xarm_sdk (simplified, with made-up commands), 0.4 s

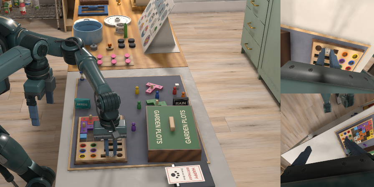R 368 -194 283, 0 0 -100, 0 100 0, 110. L 539 -61 40, 0 1 -100, -97 -24 0, 15. Base. Camera 825 -1185 993, -14 84 -53, 99 16 0
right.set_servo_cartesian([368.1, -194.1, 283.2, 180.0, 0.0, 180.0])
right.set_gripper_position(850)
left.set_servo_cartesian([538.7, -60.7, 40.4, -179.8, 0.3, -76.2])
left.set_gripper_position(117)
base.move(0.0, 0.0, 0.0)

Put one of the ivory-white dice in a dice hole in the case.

right.set_servo_cartesian([368.5, -193.9, 283.0, 180.0, 0.0, 180.0])
left.set_servo_cartesian([538.8, -60.7, 34.8, -179.8, 0.4, -76.2])
left.set_gripper_position(76)
base.move(0.1, 0.0, 0.0)
